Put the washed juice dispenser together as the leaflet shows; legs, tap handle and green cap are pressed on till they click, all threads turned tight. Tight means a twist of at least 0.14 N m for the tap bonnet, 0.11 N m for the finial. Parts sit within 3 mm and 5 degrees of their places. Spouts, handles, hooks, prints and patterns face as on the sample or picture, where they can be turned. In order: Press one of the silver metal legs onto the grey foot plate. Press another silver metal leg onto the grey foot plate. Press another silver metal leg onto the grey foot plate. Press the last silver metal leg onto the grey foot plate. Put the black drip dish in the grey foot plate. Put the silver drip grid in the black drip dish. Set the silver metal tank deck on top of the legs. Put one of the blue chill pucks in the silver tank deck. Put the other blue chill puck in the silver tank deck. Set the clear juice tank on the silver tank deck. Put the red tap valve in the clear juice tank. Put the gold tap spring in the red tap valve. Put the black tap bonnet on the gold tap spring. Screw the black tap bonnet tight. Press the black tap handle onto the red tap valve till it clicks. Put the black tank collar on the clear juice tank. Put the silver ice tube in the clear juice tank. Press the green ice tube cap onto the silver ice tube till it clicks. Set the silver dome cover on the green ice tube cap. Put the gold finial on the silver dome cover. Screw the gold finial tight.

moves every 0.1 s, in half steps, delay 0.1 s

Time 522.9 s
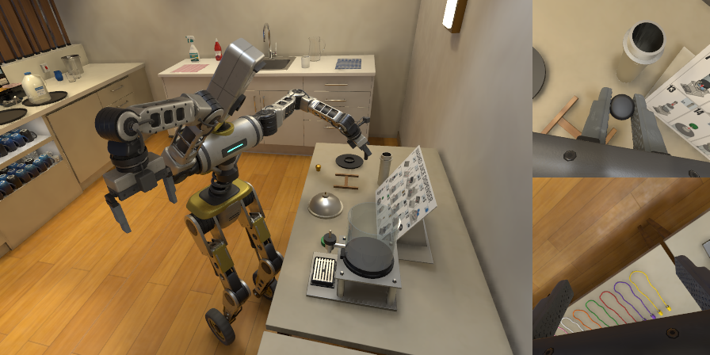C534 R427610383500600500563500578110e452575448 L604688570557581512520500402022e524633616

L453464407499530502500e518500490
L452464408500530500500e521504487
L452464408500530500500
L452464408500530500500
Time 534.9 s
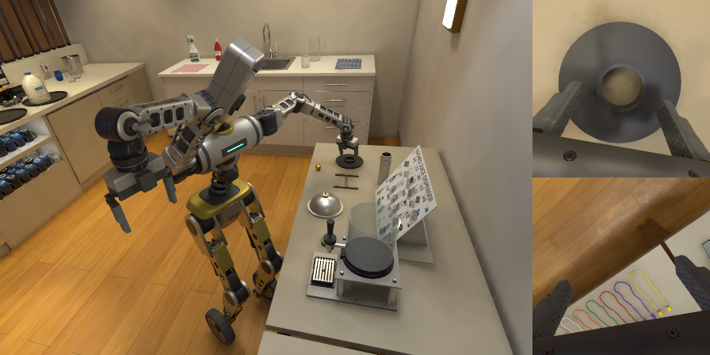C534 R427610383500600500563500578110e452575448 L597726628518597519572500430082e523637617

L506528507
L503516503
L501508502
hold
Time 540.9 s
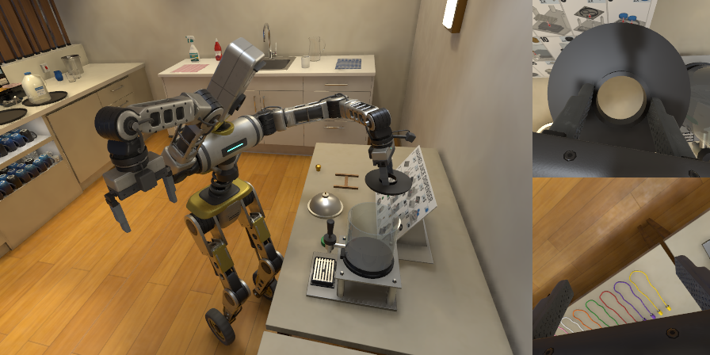C534 R427609383500600500563500578110e452574448 L592657471523597488451500413058e562619547

R500456500e500458500 L498456501e500456500
R500456500e500456500 L498454501e500456500
R498464501e500462500 L500464500e500462500
R500480500e500476500 L500480500e500478500
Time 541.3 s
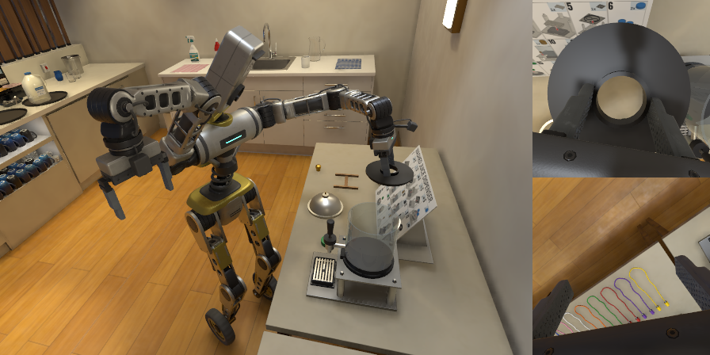C534 R427599383500600500563500578110e452566448 L591647471523597487451500413058e562610547

hold
hold
hold
hold
B500500498
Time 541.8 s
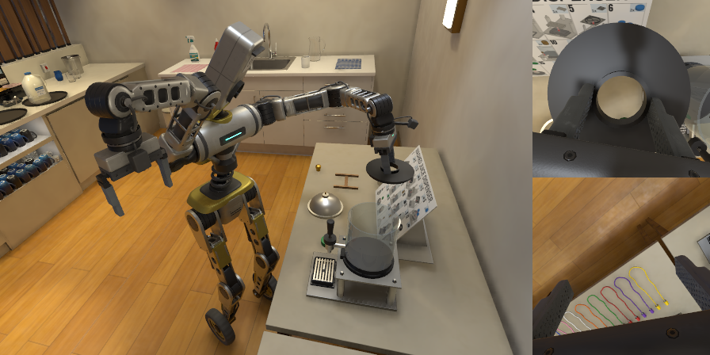C534 R427598383500600500563500578110e452563448 L591646471523597488451500413058e562607547

B500500488
B500500471
R496500499 L499498496 B500500454
B500500444
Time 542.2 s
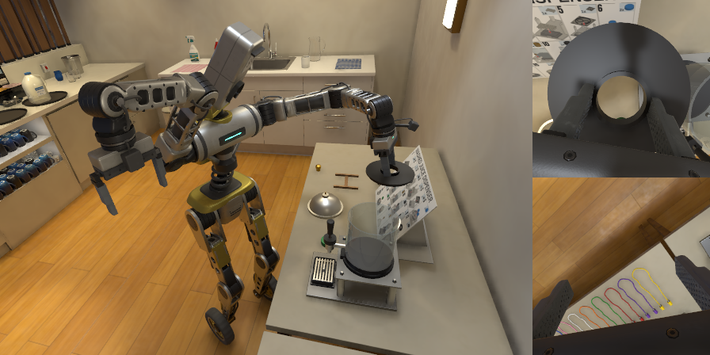C534 R421598384500600500566500575110e449563448 L590646465522597487448500415058e563607542

B500500441
R498500501 L500500500 B500500446
B500500458
B500500475
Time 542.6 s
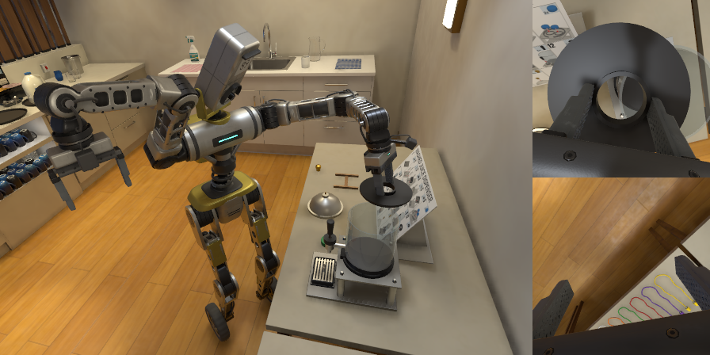C534 R398598389500600500578500563110e436563447 L577646440520597483434500425058e564607520

R504500500
L503500505498500501500
hold
hold
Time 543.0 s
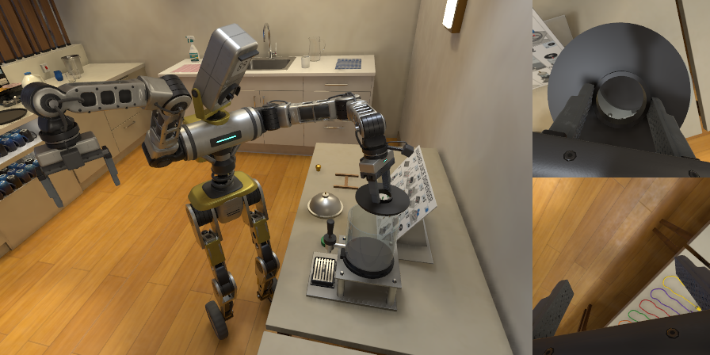C534 R392598391500600500581500559110e433563447 L574646434519597482431500428058e564607515

hold
R500500500 L499498498
hold
hold
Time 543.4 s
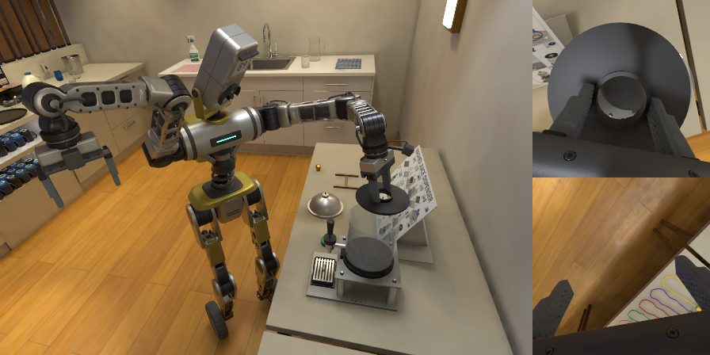C534 R392598391500600500581500559110e433563447 L574646434519597482431500428058e565607515

hold
L500504500
L499510498
L499518498
L496520498
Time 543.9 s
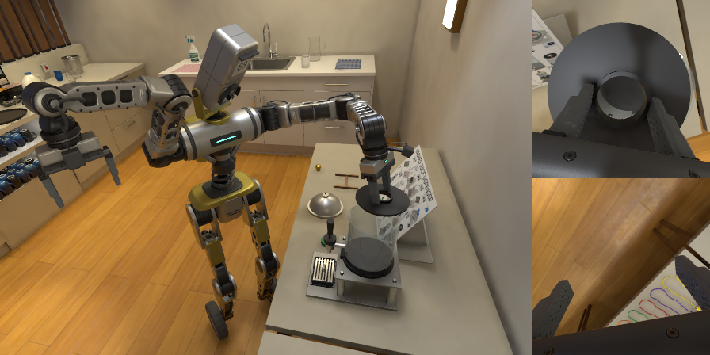C534 R392598391500600500581500559110e433563447 L574647434519597482431500428058e565608515

L499516498500502500500
L499510498
hold
hold
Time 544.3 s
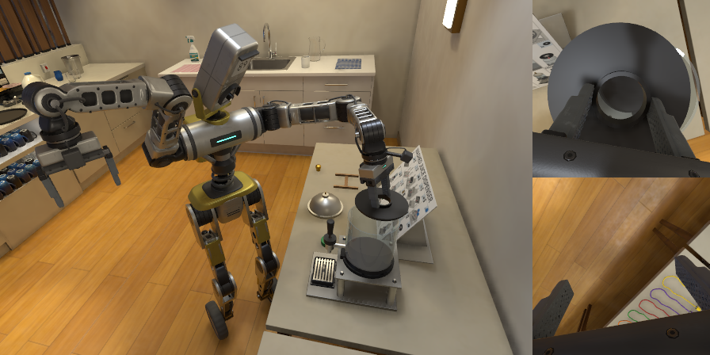C534 R392598391500600500581500559110e433563448 L574651434518597482430500429058e565609515

L500500500
hold
L499500498
L491500494
L484504486496500500500
L475510475492500502500
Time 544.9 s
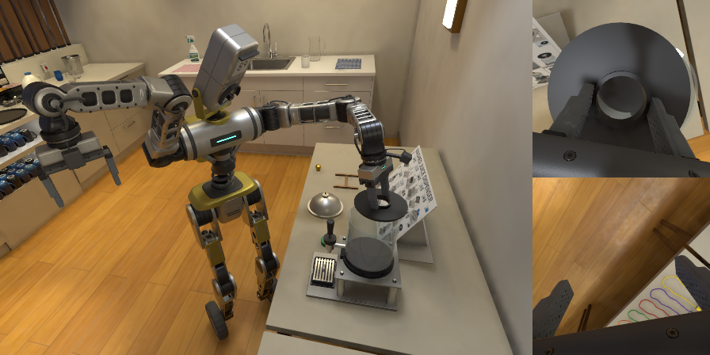C534 R392598391500600500581500559110e433563448 L573651433518596481430499429058e565609514

L470514469492500502500
L477514474494500501500
L487514487496500500500
L496514498
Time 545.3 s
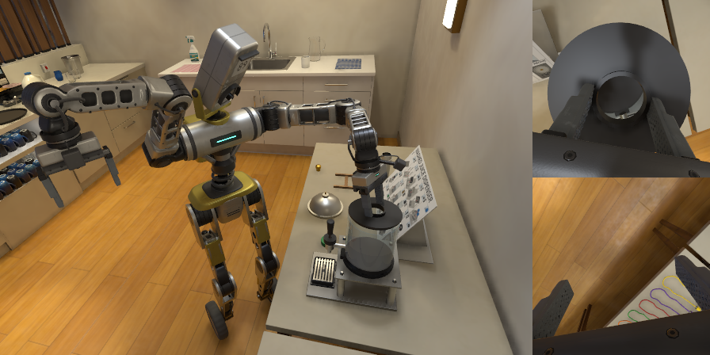C534 R392598391500600500581500559110e433563447 L567654427517596476430495429058e564611512

L501512502
L502508503
L501504506
L501504506504500500500
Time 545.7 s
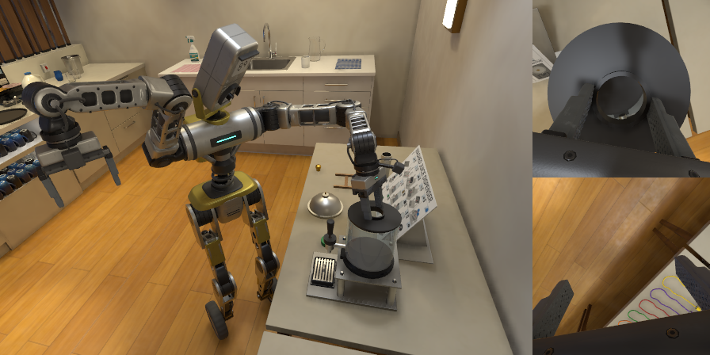C534 R392598391500600500581500559110e433563448 L567657427517595476430494429058e564612512

L501506502511500498500
L499508498510500496500
L499506498505500497500
L498504501
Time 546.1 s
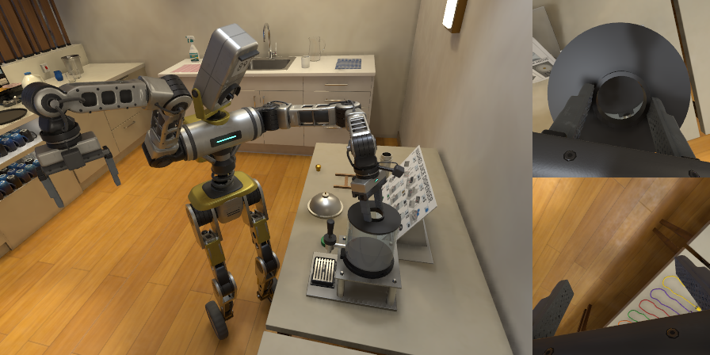C534 R392598391500600500581500559110e433563447 L567658428519596481430499429058e563612510

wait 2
L500502500
L500502500500500500500
hold
L500502500500500500519
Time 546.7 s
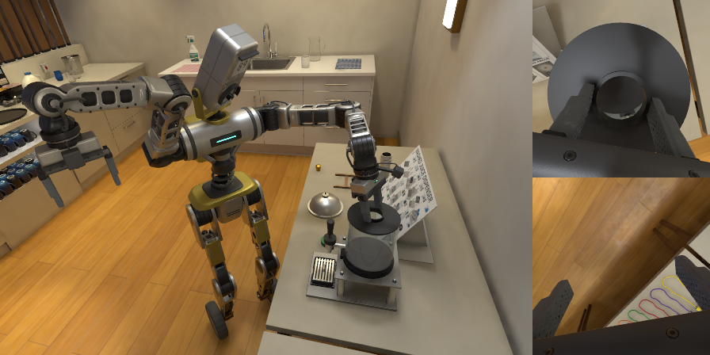C534 R392598391500600500581500559110e433563447 L567659428519596482430500429058e563612509

hold
hold
hold
L500500500
L498492501
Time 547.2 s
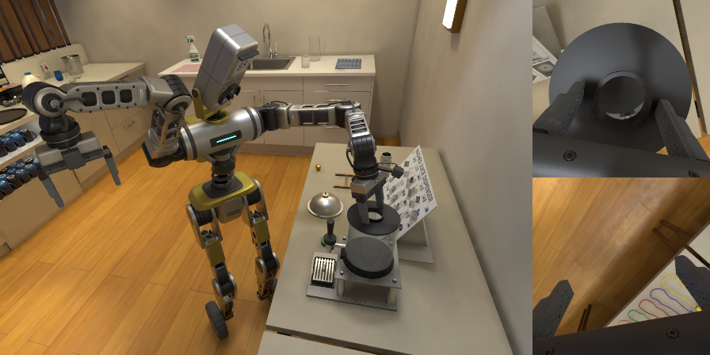C534 R392598391500600500581500559110e433563448 L567659428519596482430500429077e563612510

L497482507
L499468522500498500500
L503462540500496500500
L515474566499492498500
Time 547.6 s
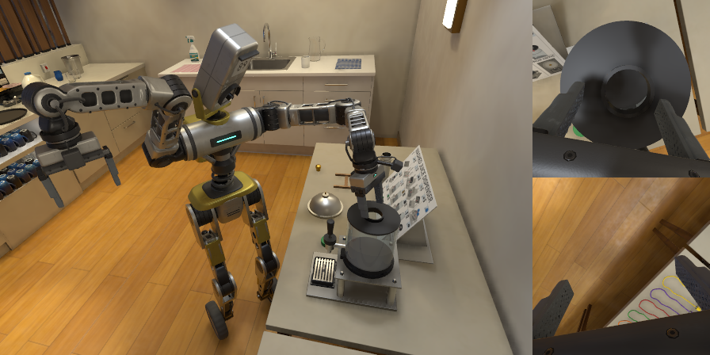C534 R392598391500600500581500559110e433563447 L567654431519597482431500428077e564611511

L526490589498488497500
L532502602498486497500
L535508603496484498495
L534512601497482495500
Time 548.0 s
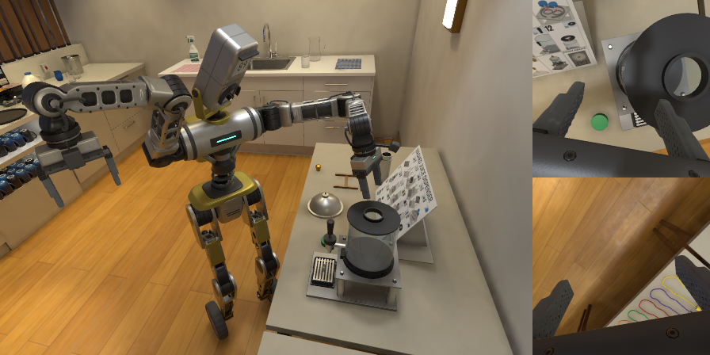C534 R392598391500600500581500559110e433563447 L573652451523596482438500422077e568611529

L535514600497482495500
L535516600497480495500
L536516602497478495500
L536518602499476494500
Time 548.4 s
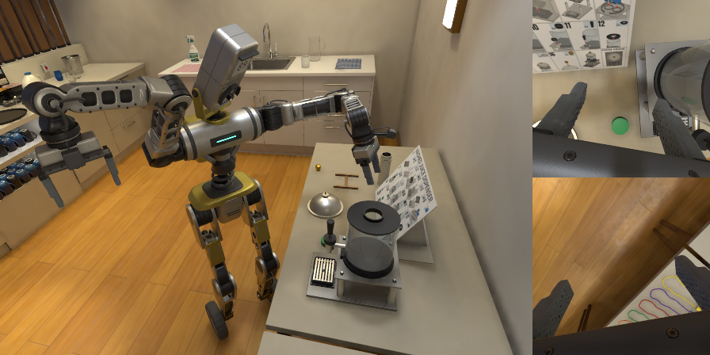C534 R392598391500600500581500559110e433563447 L580655473530594483450500413072e568615551

L538518601498474492500
L538520601498474492500
L538522601498474492500
L538522601499472491500
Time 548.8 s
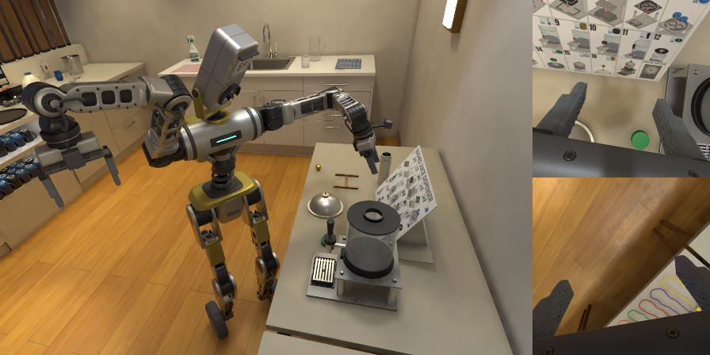C534 R392598391500600500581500559110e433563447 L589659496538592487468500405072e561620572

L538522601499472491500e450520568
L536524602499474491500e446520566
L538524601499474491500e447518558
L537526599499474491500e449512547
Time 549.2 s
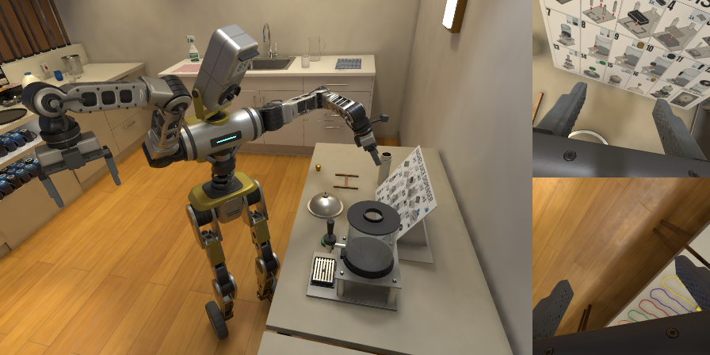C534 R392598391500600500581500559110e433563447 L597664518546589494488500401072e550624588

L537528599499474491500e448508546
L538526601499474491500e452508536
L538528601502476492500e456508532
L539530598502478492500e460504527
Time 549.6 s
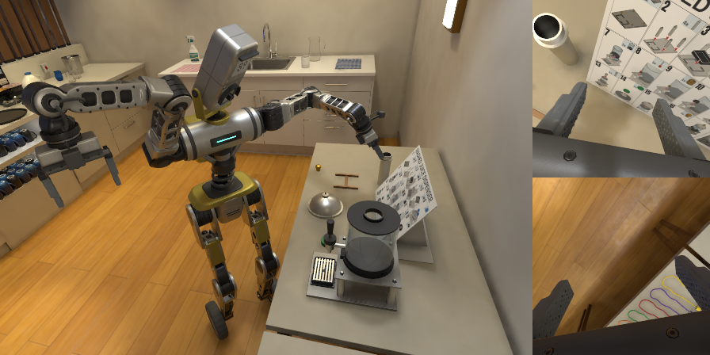C534 R392598391500600500581500559110e433563447 L606670540552585504508500400072e539626598

L540532595501480495500e468506520
L538532589501482495500e474504516
L537534580501484495500e481502511
L532532565502488496500e492508502
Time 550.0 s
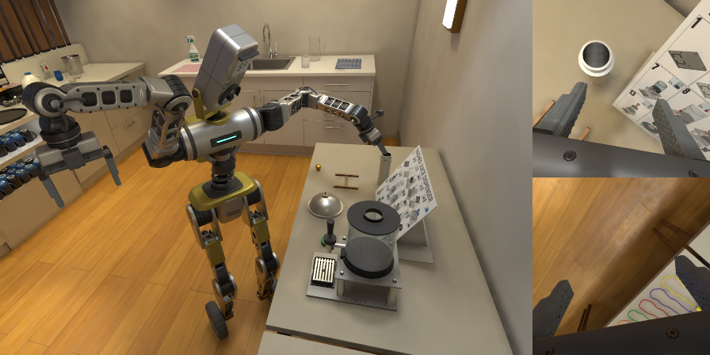C534 R392598391500600500581500559110e433563447 L614678561554583512522500402072e532627602

L526528547501494497500e497508499
L517522527501496497500e500504500
L510514513e505502497
L507506503e505500497
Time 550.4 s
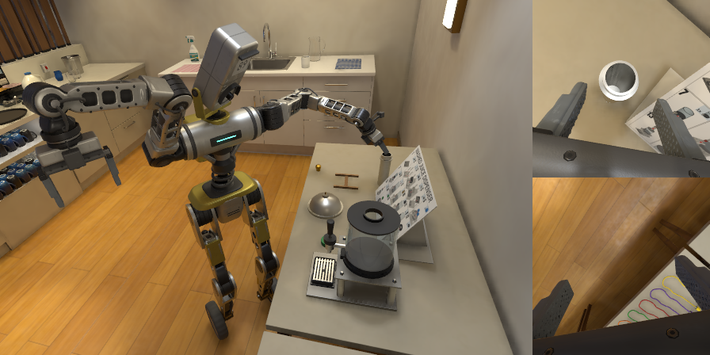C534 R392598391500600500581500559110e433563447 L619683570555582516527500404072e530628603

hold
hold
hold
L503506501
L509514504
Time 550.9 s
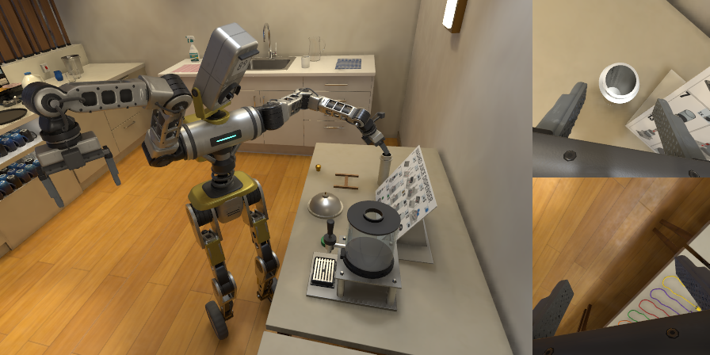C534 R392598391500600500581500559110e433563447 L620684570555582516527500404072e531628603

L518526506
L523536507
L524538509
L523534507
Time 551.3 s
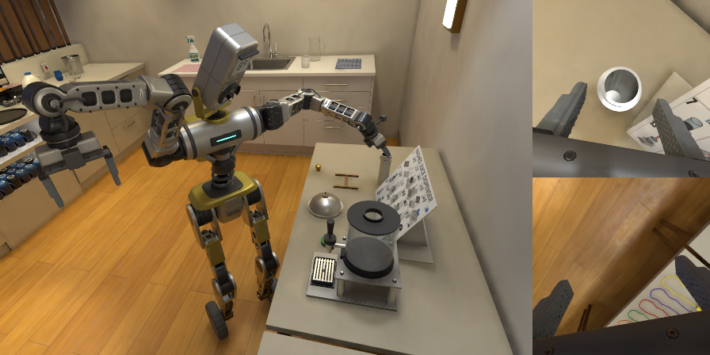C534 R392598391500600500581500559110e433563447 L623689571555582516527500404072e534628601

L516524504
L509514504
L504506502
hold
